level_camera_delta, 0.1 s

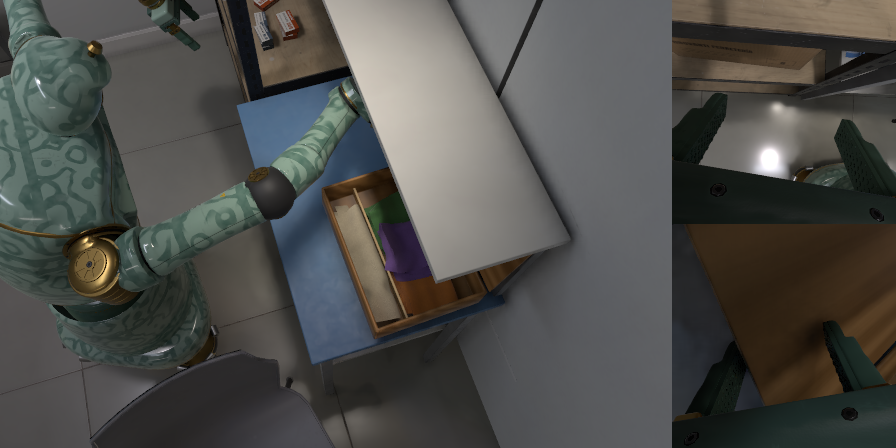R 221 965 602, 92 17 -34, -34 -7 -94, 63. L -356 1076 990, 47 88 2, 13 -4 -99, 90. Base. Camera 1144, 0 92 40, 100 0 0

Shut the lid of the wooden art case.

R497499499503501499496 L500500500
